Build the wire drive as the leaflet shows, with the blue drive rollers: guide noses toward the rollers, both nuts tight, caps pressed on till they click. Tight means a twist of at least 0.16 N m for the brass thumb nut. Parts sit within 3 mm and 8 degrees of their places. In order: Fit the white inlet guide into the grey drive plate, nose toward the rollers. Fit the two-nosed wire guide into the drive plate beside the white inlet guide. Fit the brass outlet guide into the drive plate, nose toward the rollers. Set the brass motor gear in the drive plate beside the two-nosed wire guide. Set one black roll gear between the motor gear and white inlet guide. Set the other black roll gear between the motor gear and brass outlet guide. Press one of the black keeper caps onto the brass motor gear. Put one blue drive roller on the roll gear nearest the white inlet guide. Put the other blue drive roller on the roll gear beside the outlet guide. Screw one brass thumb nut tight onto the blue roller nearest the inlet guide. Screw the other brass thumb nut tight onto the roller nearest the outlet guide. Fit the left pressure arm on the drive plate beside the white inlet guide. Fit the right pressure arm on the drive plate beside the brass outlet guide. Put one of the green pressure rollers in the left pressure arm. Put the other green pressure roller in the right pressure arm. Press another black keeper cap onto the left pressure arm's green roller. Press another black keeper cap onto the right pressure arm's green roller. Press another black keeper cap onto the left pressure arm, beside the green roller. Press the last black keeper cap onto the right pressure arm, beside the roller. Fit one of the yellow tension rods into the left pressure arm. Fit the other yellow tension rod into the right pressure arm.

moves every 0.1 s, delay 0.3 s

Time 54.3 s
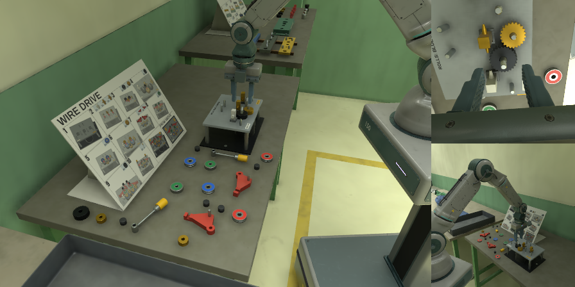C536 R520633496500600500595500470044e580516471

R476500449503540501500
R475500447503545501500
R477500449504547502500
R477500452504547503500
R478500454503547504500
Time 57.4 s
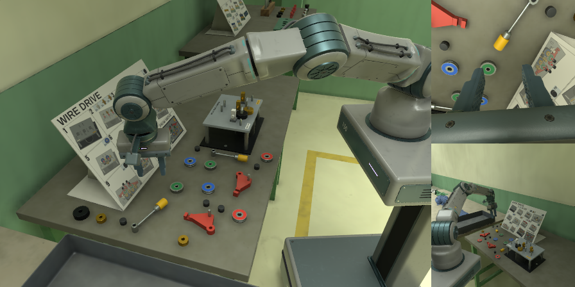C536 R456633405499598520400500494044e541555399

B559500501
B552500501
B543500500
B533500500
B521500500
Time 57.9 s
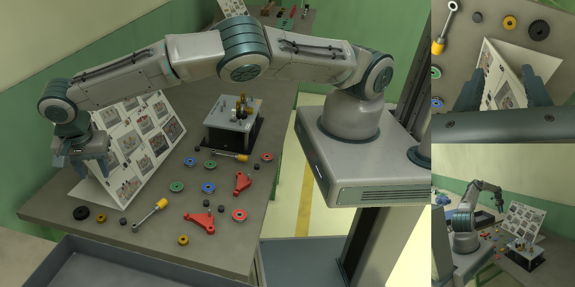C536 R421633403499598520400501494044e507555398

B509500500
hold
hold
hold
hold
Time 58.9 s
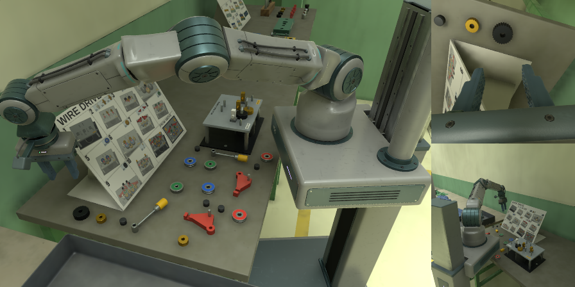C536 R406633402499598520400501494044e492555397

R501539501
R501528501
R500514501
hold
hold
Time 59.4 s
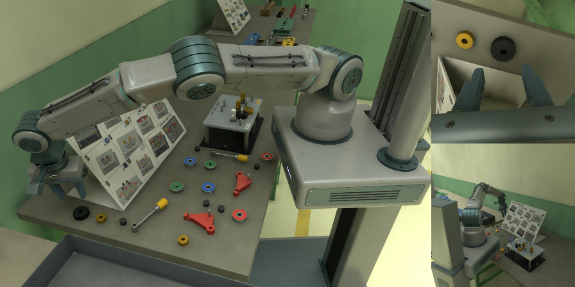C536 R407652403499598520400500494044e489564396

hold
R500510501500497500510
R500520502500495500500
R501526504500496500500
R500526505500497500500
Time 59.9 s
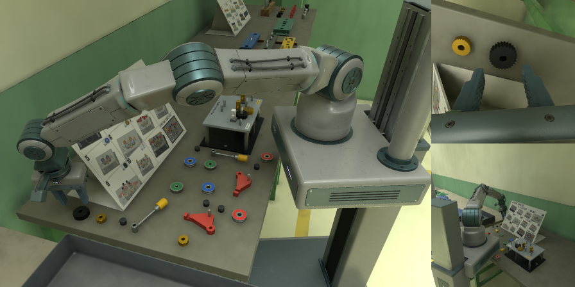C536 R406656403498598520400500493044e489566396

R500521504
R500514503
R499506501
R500502501
hold
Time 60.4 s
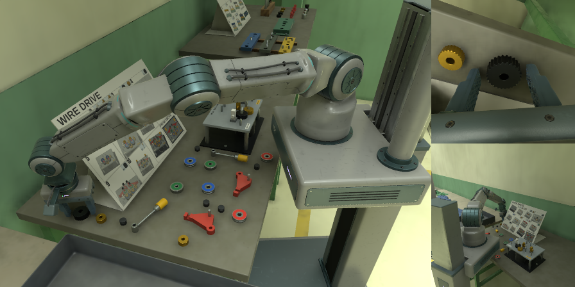C536 R407669405498598520401500487054e487573397

hold
R500500499500500500460
R500500500500500500460
R500500500500500500461
hold
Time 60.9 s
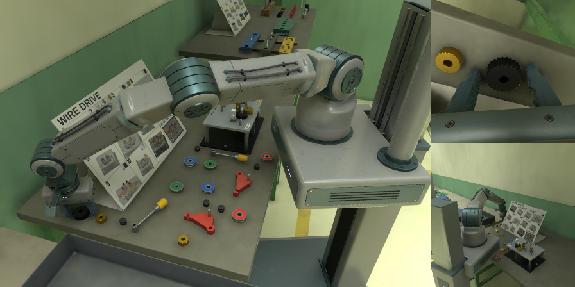C536 R406670405497598520401500487053e487574397

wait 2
R502487498
R505472495
R513456493
R520449493
R527447498e527450486
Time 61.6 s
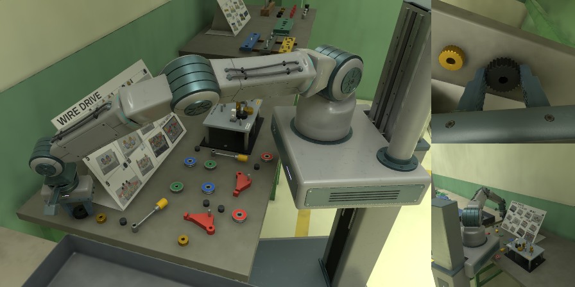C536 R407666404497598520401500487038e487572397

R532450505
R536454512
R539458520
R541464527500501499500
R543469531500502499500
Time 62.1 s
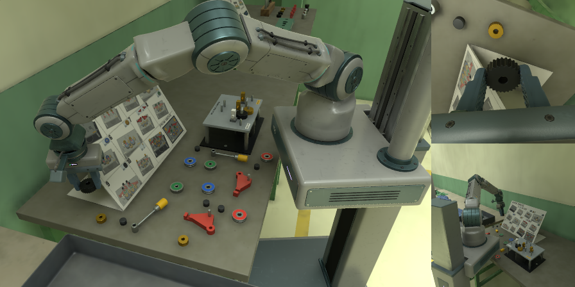C536 R420640404497598519401499487038e500547390

R543474534501503499500
R543478537501504500500
R543482540501505500500
R543485542500505499500
R542488543500506499500
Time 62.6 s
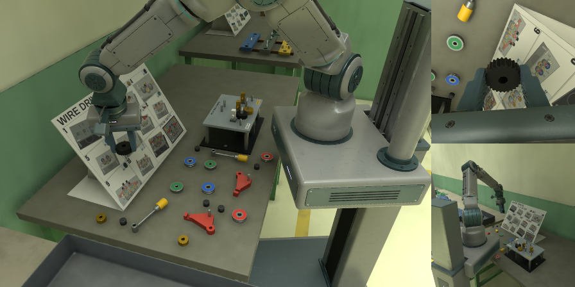C536 R443623419498598519400499490038e517522395

R541490544501506500500
R541493544501506500500
R541495545500506499500
R540497546500506499500
R539498546501506500500
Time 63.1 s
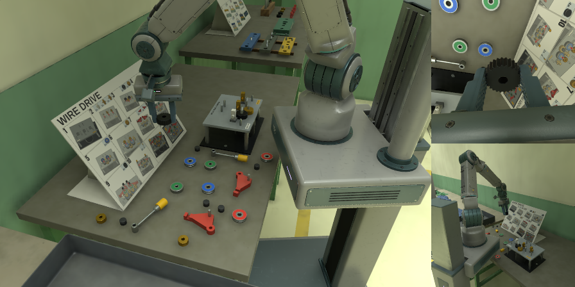C536 R466617442499598520400499500038e531506406

R539500546501506500500
R539502546500506500500
R538504547500507500500
R538505547501506500500
R537507546501506500500
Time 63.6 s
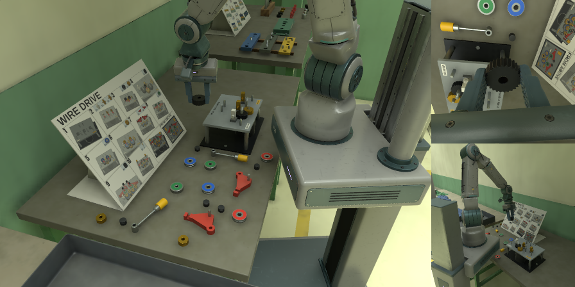C536 R488616466502598520401499512038e540498420

R536510546500506499500
R536512546500505499500
R535515546500505500500e482505528
R534519544500505500500e473510530
R531523541500504500500e469514534
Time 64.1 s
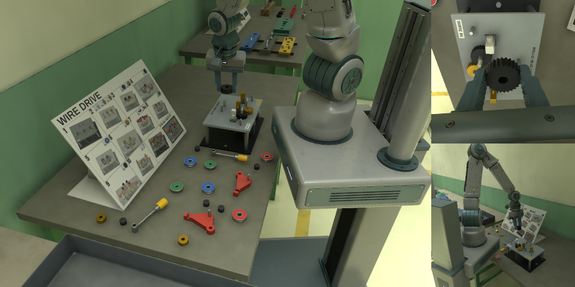C536 R509621491504598519403500523038e540495433

R522526530501503500500
R513524517
R506514506
R501504501500500500500
hold
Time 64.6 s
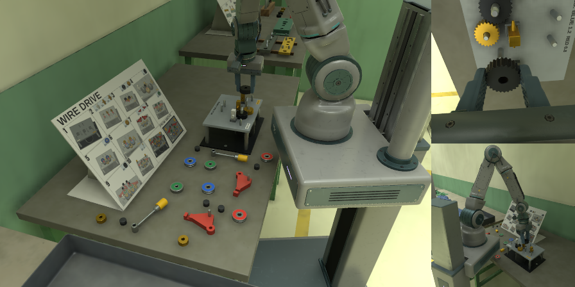C536 R524633512505598519405499530038e527501451

hold
R500500500
R500502499
R499503498
R499504499
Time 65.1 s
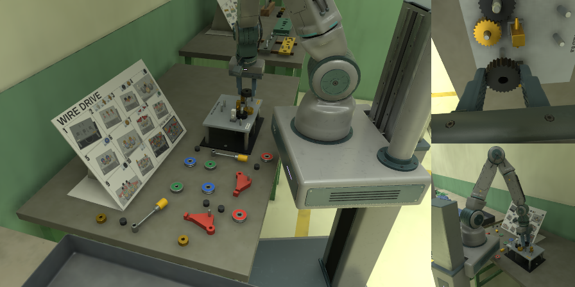C536 R525635512505598519405499530038e526502456

R500504500
R501504501
R500505500
R500505500
R500505500
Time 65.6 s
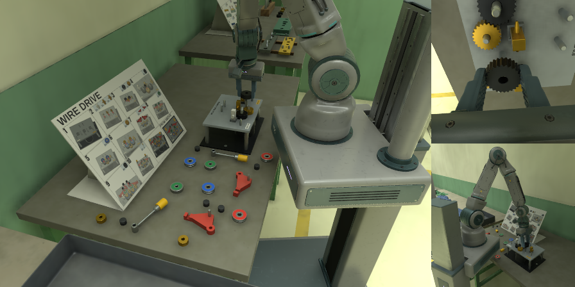C536 R525637512505598519405499530038e525503458

R500505500
R500504500
R500504500
R500505499
R500505500
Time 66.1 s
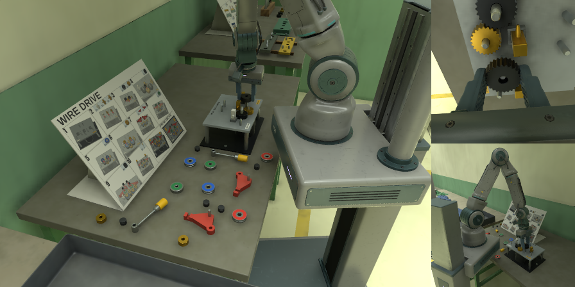C536 R525640512505598519405499530038e524504461

R500505499
R500505499
R500505499
R500505499
R499505499
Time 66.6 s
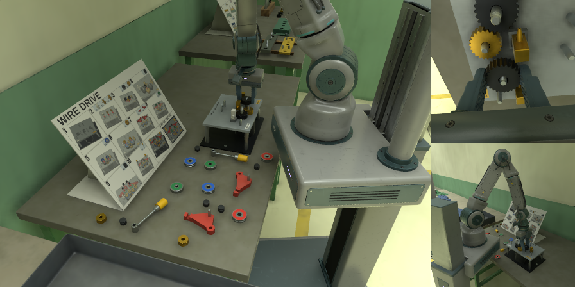C536 R525643512506598520405499530038e523505464

R499505499
R500505499
R500505499
R499505499
R499504499
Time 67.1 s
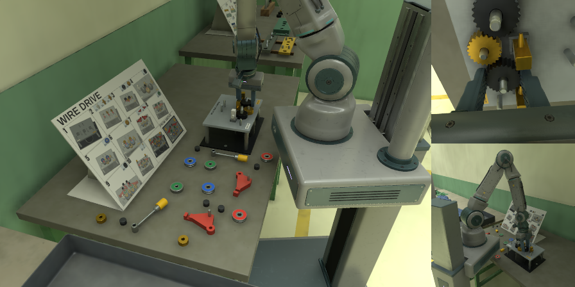C536 R525646512506598520405499530038e523507468

hold
R500499500
hold
hold
R499500499
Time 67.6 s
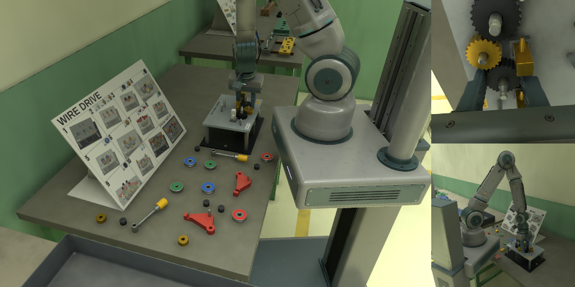C536 R525648512506598519405500530038e523508470

hold
hold
R500500500
hold
hold
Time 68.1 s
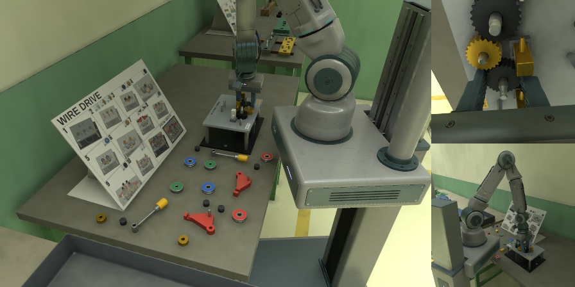C536 R525648512506598520405500530038e523508470

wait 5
R500500500500500500514
R500500500500500500505
hold
hold
hold
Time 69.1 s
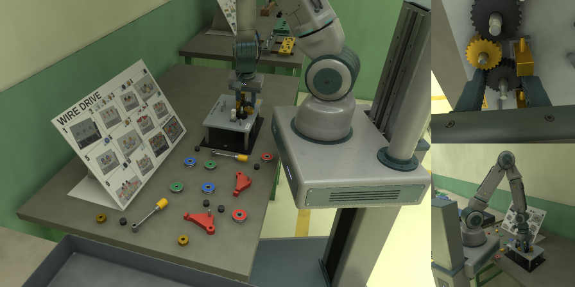C536 R525648512506598519405500530046e523508471

hold
R500486500
R499472499
R494466495500499500500
R488467491499498500500
R473476479499495499500
R459487466499493499500
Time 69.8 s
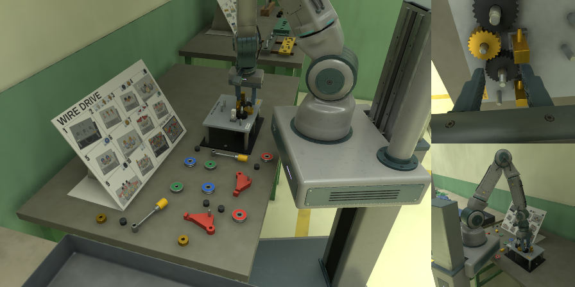C536 R525642512505598519405499530043e524505463

R452496459499491498500
R452500458498490498500
R453502457498490499500
R455504455497489499500
R456506454497488499500
